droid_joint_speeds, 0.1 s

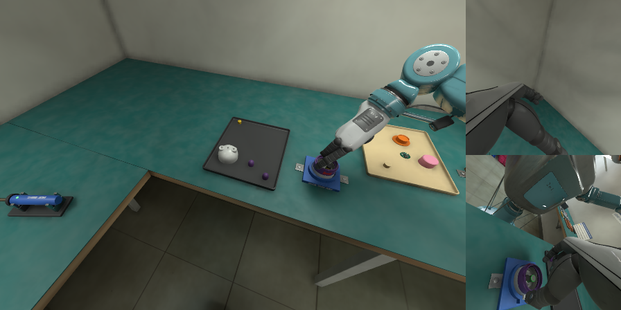R joints 96 48 -74 87 121 -87 -92, 526 -195 68, 15 15 -98, -62 78 2, 44, tips 14 6 124, 15 87 125, 6 43 72. L joints 153 42 -84 117 74 -98 144, 530 153 432, 69 -45 -56, -57 -82 -4, 96, tips 15 12 123, 21 -106 124, 4 -106 125. Torso joints 158. Base. Camera 215 8 407, 66 7 -75, 10 -99 0

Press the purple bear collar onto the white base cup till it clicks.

[0.00, 0.00, 0.00, 0.00, 0.00, 0.00, 0.00, 0.55, 0.000, 0.000, 0.000, 0.000, 0.000, 0.000, 0.000, 0.000, 0.000, 0.00, 0.00, 0.00, 0.00, 0.00, 0.00, 0.00, 0.00, 0.000, 0.000, 0.000, 0.000, 0.000, 0.000, 0.000, 0.000, 0.000, 0.000, 0.000, 0.000, 0.00]
